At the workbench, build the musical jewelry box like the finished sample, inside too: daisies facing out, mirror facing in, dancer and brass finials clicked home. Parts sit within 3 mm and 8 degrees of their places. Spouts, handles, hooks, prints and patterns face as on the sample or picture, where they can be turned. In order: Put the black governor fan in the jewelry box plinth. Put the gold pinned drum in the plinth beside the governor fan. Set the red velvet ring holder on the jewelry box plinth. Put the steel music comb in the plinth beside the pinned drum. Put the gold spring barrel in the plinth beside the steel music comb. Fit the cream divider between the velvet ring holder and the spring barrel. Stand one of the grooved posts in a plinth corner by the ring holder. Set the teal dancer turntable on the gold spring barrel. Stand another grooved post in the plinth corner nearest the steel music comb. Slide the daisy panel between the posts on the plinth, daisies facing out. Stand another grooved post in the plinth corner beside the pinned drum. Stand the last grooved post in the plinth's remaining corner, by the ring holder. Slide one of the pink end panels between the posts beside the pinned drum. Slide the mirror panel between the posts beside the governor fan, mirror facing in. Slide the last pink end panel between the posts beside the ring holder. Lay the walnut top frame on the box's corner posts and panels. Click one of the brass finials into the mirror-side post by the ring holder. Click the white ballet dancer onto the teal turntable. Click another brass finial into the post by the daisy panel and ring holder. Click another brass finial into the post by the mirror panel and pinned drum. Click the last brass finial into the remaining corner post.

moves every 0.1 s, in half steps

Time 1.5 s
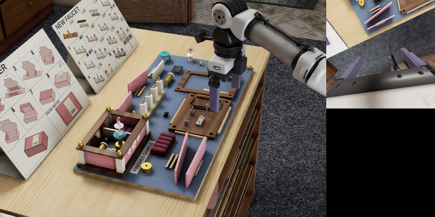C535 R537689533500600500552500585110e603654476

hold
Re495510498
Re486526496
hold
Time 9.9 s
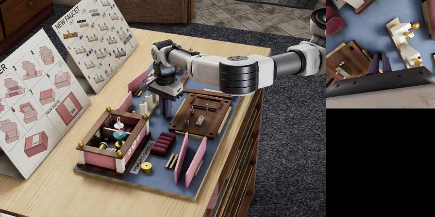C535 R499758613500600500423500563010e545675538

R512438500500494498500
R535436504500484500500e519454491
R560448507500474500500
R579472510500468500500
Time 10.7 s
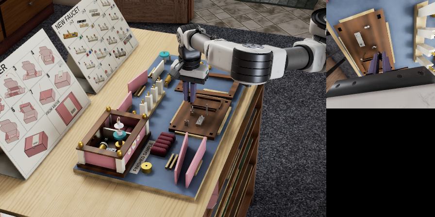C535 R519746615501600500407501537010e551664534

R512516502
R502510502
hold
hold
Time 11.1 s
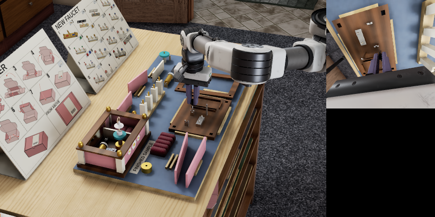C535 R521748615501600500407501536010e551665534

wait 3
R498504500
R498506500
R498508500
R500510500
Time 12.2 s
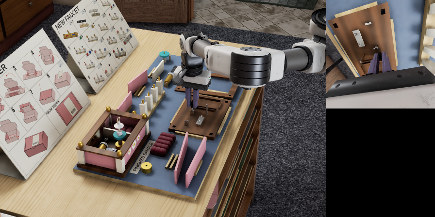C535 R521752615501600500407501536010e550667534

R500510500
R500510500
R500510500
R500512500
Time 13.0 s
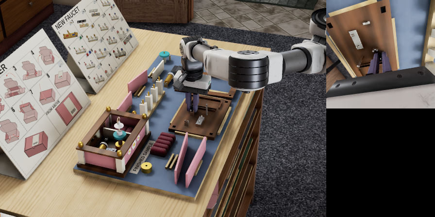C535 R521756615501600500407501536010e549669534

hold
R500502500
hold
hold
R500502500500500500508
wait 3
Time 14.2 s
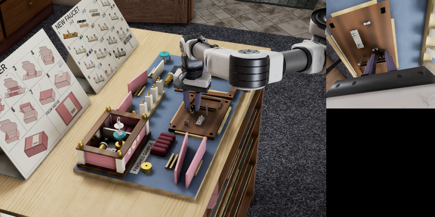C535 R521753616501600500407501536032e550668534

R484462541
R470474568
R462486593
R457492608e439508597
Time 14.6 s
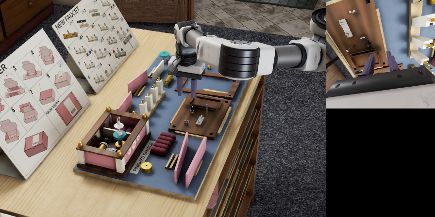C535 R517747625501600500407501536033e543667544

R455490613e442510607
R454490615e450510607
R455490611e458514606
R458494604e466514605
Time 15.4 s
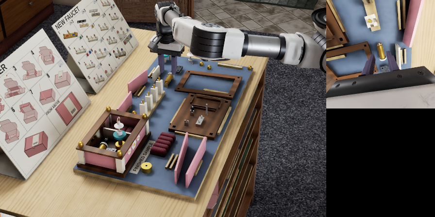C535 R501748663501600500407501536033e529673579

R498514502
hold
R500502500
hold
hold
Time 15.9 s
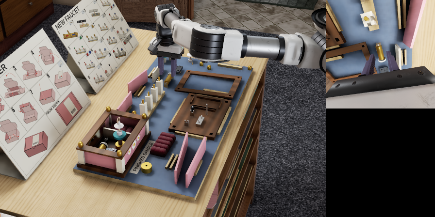C535 R501750664501600500407500536033e528674579

hold
R502508500500498500500
R502516500
R502528500
R500530502
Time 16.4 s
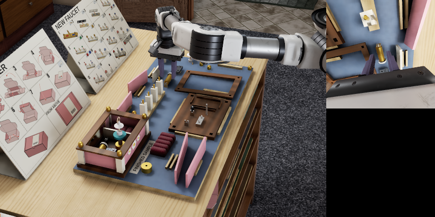C535 R501752664501600500406500535033e528676579

R500526500
R500516500498500500500
R500508500
hold
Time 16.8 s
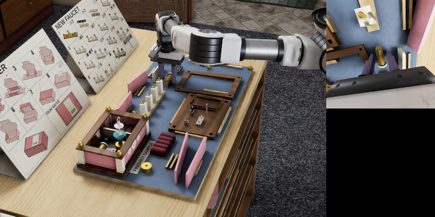C535 R501757664501600500406501535033e528678580

hold
R500500500500500500482
hold
hold
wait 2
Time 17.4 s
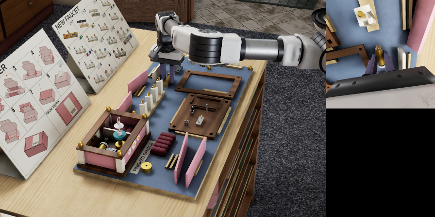C535 R501757664501600499406501535018e528678580

hold
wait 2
R500490500
R502478498e503482495
R502460489e506472487
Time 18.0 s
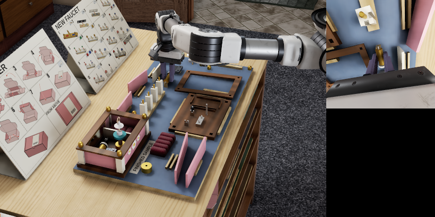C535 R501755664501600500406501535017e528676580

R506450473e510466472
R513458443e517468441
R522474420e523474417
R521488418e524482421
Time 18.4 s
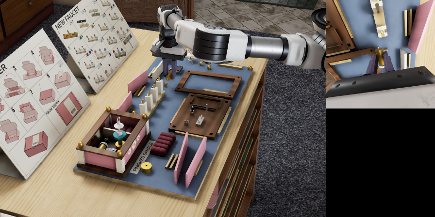C535 R504747654500600500406500535017e531670569

R517494430e524484433
R515496441
R515496443
R517496443
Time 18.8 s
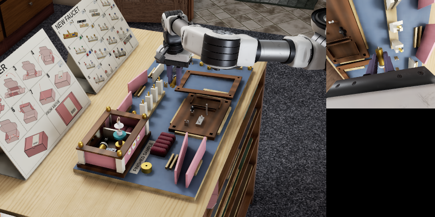C535 R507746642500600500406501535017e536668557

R517496441
R515496441
R515496441
R515496443e533490450
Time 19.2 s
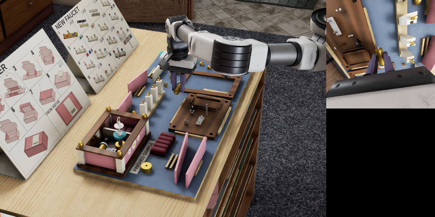C535 R510746629501600500406501535017e541667547

R515496443e535488452
R515496443e536492450
R516496439e540492449
R518496424e551490441
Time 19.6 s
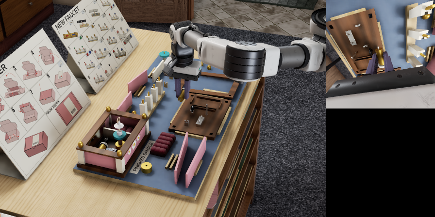C535 R513745617501600500406501535017e548665537

R521496414500500500500e563490435
R520504424e556498442
R516512447e538504461
R508518472e517506481
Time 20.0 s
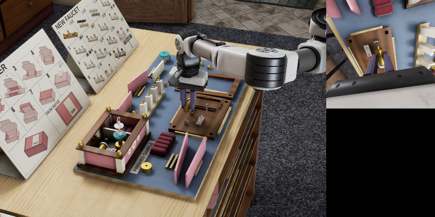C535 R517745603500600500406500535017e559664526

R502516488e505506493
Re498506500
hold
hold
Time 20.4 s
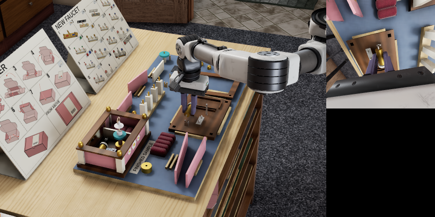C535 R517747601501600500406501535017e560665525

R500500502
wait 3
R500502500
R500508500502502500500
R500512500
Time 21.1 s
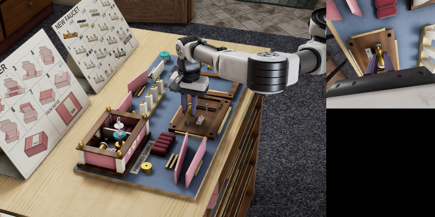C535 R518749602501600501407501536017e559666525

R500512498
R500512498
R500510500
R500510500
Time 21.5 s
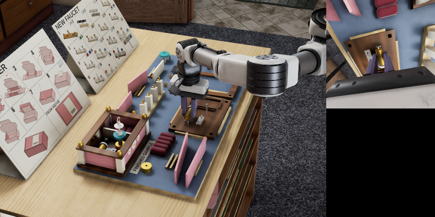C535 R518751602501600501407500536017e559668525

R500510500
R500510500e497498505
R500510500
R500508500
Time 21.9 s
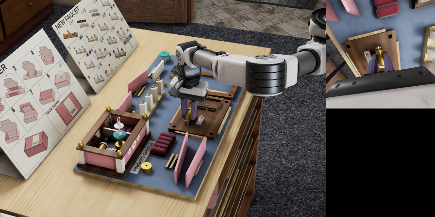C535 R518753601501600501407500536017e559668525

R500510500
R500508500
hold
hold
R500500500
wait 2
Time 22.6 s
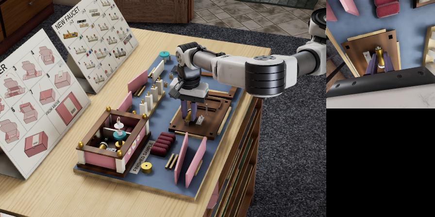C535 R517754601501600500407500536017e558668525

hold
R500500500500500500508
hold
hold
hold
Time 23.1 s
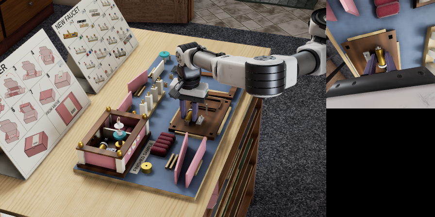C535 R517754601501600500407500536025e558668525

hold
R500492500
R500480500500500500535
R495462493
R487452484
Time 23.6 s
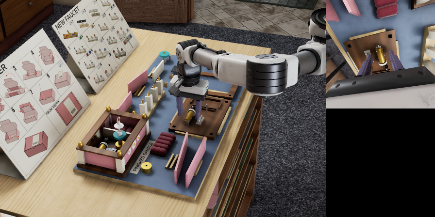C535 R517750601501600501407500536054e559667525

R471460460
R456476438e525494482
R440486416500502498500e525502480
R433490408e521506482
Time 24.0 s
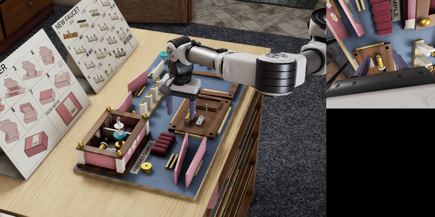C535 R509744590501600500407501536060e564665521

R435502411500502500500e516516483
R443516424e506520489
R462532449
R477542471
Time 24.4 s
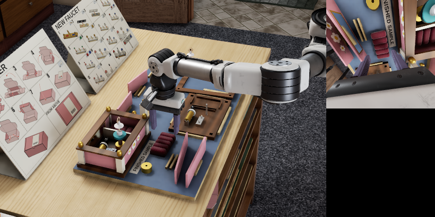C535 R498746575501600501407501537060e566669519

R492538489
R497524496
R500510502
hold
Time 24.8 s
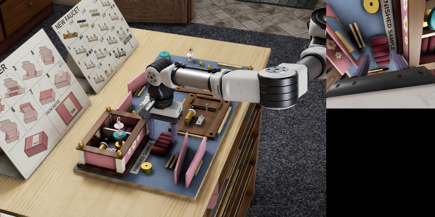C535 R497752574501600501407501537060e565672518

R500500500
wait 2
R500506500500502500500
R498512498
R498520498
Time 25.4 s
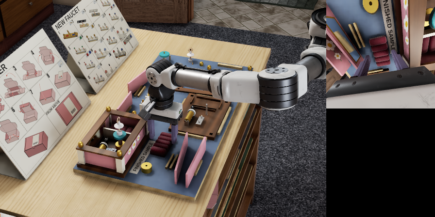C535 R497753574501600501407501538060e565673518

R498522500
R500520500
R500514500
hold
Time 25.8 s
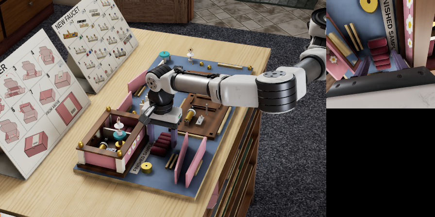C535 R496756574501600501407501538060e564675518

hold
hold
R500500500500500502481
hold
hold
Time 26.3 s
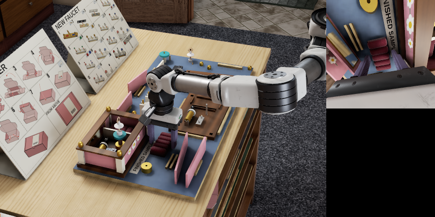C535 R496757574500600501407500538060e565675518

hold
hold
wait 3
R500490500e499486504
R500476502500502500500
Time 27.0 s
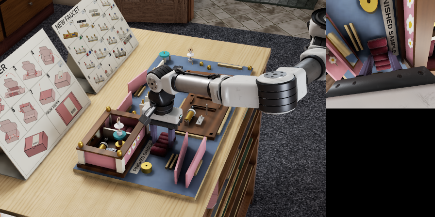C535 R497756574500600501407500538042e565675518

R505452505498506500500
R512434514498514500500
R526428536498532500500
R540438560498550500500e502462510
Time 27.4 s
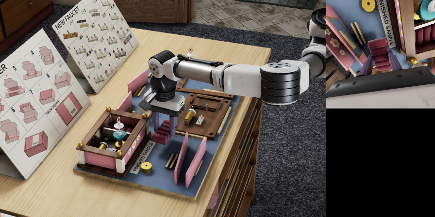C535 R499745577500600500412500547042e566669519

R553460579496566501500
R558478586494574501500
R563488589494578501500
R561490591496578501500e470490527
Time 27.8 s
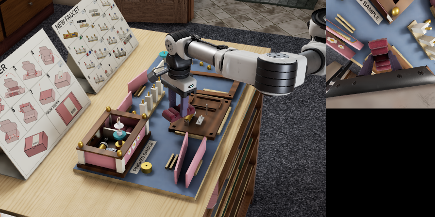C535 R510739593498600497445502583042e563665522

R561490591496576499500e463490534
R561490591494576499500e458488541
R563492589494576499500e453494548
R561498588494576499500e450500553
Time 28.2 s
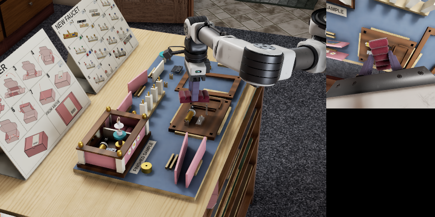C535 R521737609496600494488505599042e555662530

R553516579496566499500e450508555
R543540564496554499500
R529552540498534498500
R516552522498518498500
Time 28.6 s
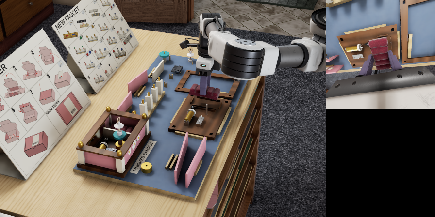C535 R531742623494600493531509595042e546665540

R505540507
R500526502500502500500
hold
hold
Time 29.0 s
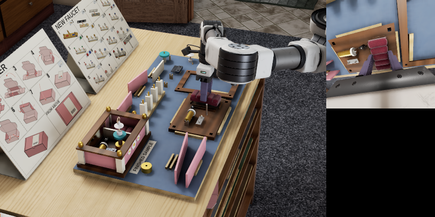C535 R532749625494600493536509593042e544669542

hold
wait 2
R500502500502498500500
R500508502502496502500
R500510502503496504500
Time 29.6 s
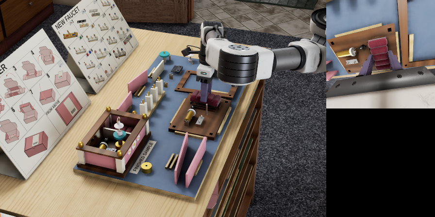C535 R532750625494600494534508594042e544669541

R500510502
R502508502502498500500
R503506504
R505504505
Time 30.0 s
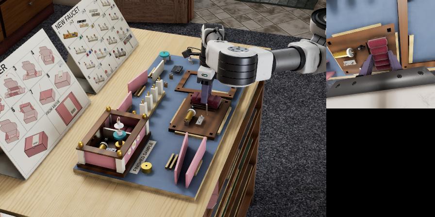C535 R533752626494600495533507594042e544671541

R507502503502500498500
R506502501505500495500
R502504498509500492500e511506482
R500508498509500492500
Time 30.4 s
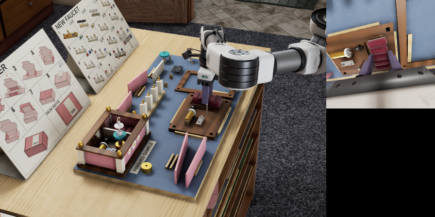C535 R533752626497600499533502594042e544672539

R495508497505500493500
R496506499503500495500
R496504499
hold
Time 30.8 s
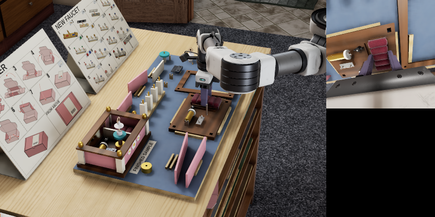C535 R533754625500600501533500594042e545673538

hold
R500500500500500500512
hold
hold
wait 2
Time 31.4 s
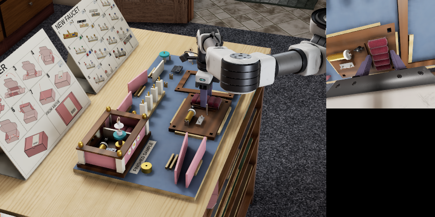C535 R533754625500600501533499594054e545674538

hold
R500500500500500500503
R500492500
R500482500
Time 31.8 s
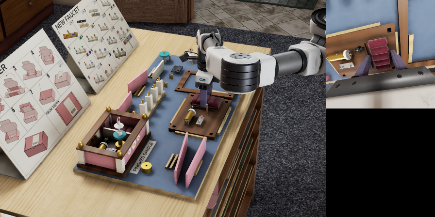C535 R533754625500600501533499594057e545673538

R495470509
R491464522
R481472548
R473488573
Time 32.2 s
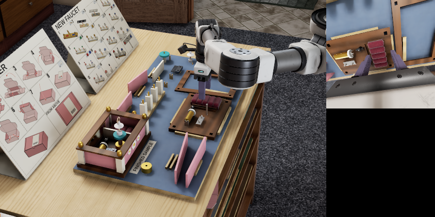C535 R531747629500600501533500594057e543671541

R465500595500502498500e446506592
R460502606
R459500612498502500500
R460500614
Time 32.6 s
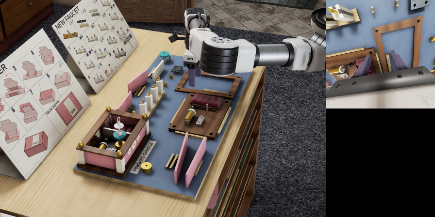C535 R523747650501600500534500594057e533673561

R460502614e468512615
R457502612500502500500e476514613
R460504606e483514610
R463506597e491514597
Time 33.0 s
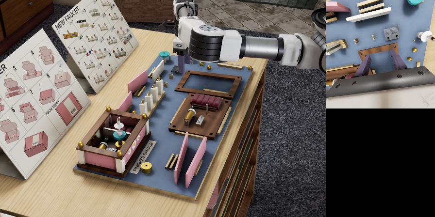C535 R515747672501600499535501594057e527676584

R473520571
R481530546
R491532520500500500500
R495522509
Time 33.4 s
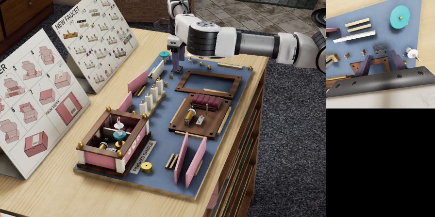C535 R511752683501600499535501594057e527680595

R498512502
hold
hold
R500500498
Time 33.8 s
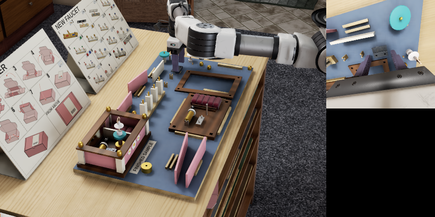C535 R511753683501600499535501594057e527681596

hold
hold
hold
R500506500
R500510500
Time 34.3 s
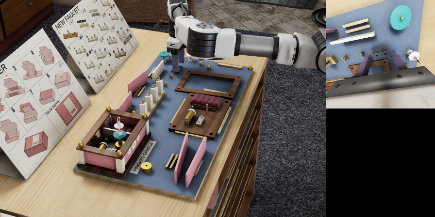C535 R511754683501600499535501594057e527681595

R500516500500502502500
R502518500
R502516500
R500510500
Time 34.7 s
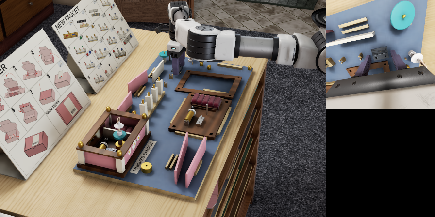C535 R511757683500600499536501593057e527683595

R498506500
R500502500
hold
R500498500500500500481
R500500500
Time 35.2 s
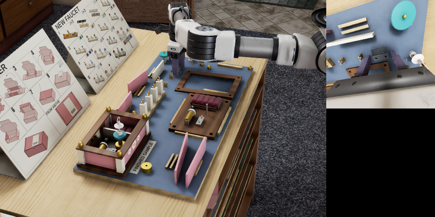C535 R511758683500600499536501593057e527683595

hold
hold
hold
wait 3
R500490500
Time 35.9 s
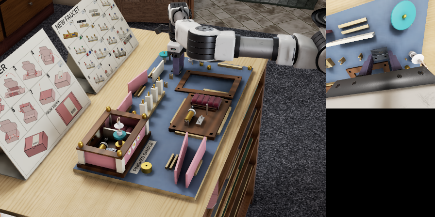C535 R511758683500600499536501593042e527683595

R500478498
R502464486e501476484
R507460467e502470463
R510466436e504470435
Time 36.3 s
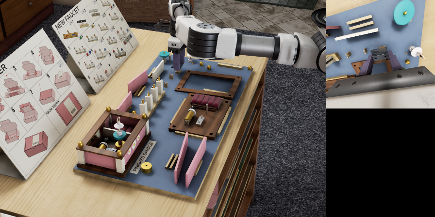C535 R512751679500600499536501593042e527679592

R516476410e507476408
R519482390e514478388
R520482383e522478385
R521484379500500498500e532478381
